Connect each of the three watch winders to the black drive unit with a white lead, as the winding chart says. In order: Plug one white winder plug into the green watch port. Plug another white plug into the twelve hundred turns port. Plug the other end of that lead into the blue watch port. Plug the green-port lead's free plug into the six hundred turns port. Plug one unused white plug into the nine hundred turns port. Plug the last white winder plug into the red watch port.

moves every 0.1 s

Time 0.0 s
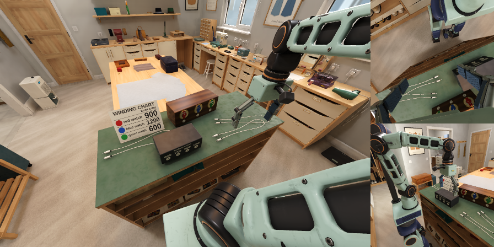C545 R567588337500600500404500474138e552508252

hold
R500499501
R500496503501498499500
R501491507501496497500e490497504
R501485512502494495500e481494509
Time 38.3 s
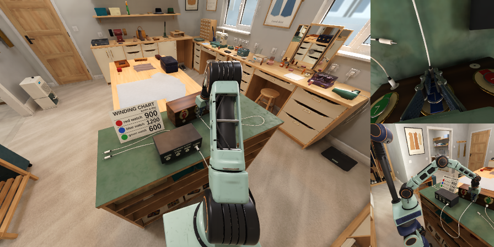C544 R529654428489598518415500448011e529543340

R501500498
hold
hold
hold
R501500498500500500517
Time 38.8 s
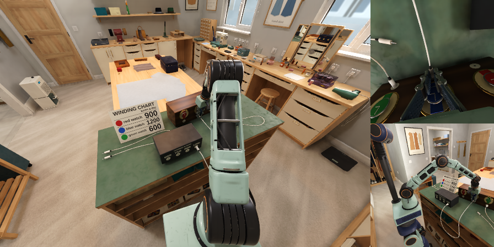C545 R529654428489598519415500448011e530542339

hold
hold
hold
R500494499
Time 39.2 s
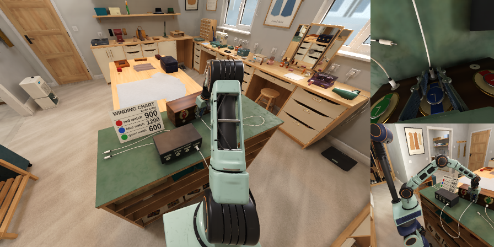C545 R529654427489598519415500448028e530542339

R502484497
R502471497
R502459498
R505458498499496500500
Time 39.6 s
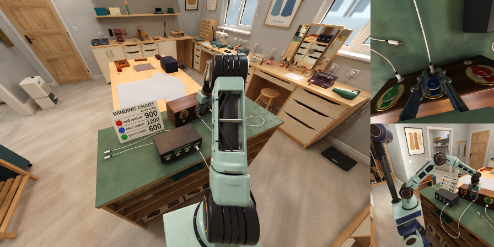C545 R530642426489598519415500448028e530536334

R513468496499490499500
R520482495498485499500
R522491494498482499500
R521499494498482499500
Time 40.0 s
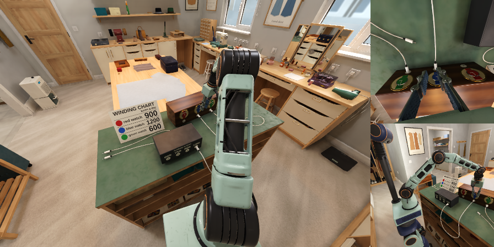C545 R536632425487598515425500434028e535534332

R521502494498482498500
R522504494499482498500
R521505494499483499500
R521505494499483499500
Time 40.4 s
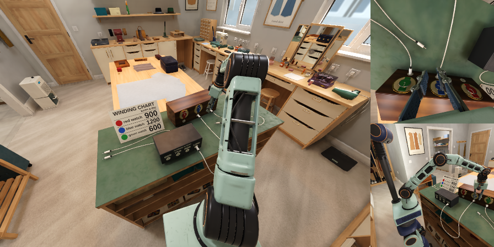C545 R545634422486599509445500416028e541537333

R521507494499482498500
R520508494499482498500
R520509495499482498500
R518511495500482498500e506508504
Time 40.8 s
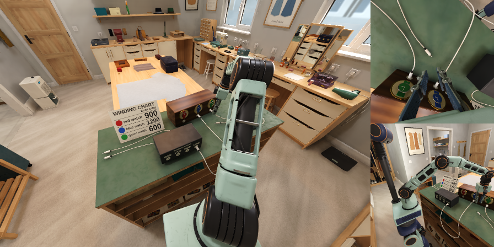C545 R555637419487599503473500404028e547541335

R516513495500483498500e505507504
R513517495500483497500
R512521497500484497500
R508522498500486498500
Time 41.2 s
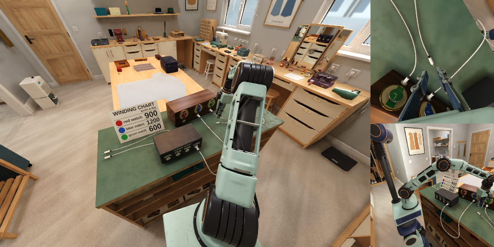C545 R561644417490599500499500400028e549544337

R503519500500491499500
R500513500500495499500
hold
R500501500
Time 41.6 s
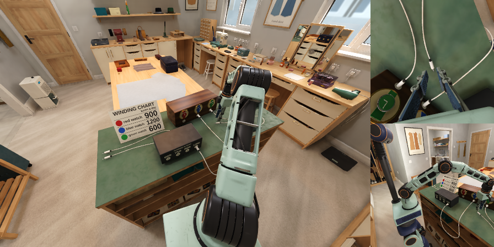C545 R562650417491600499509500400028e550547338

R501500500500500500500
hold
R500500500
hold
hold
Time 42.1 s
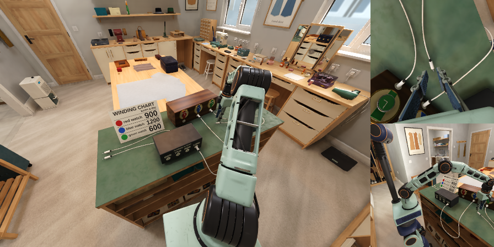C545 R562650417491600499509500400028e550547338

R503507500
R506515500500499500500
R507518500
R505516500
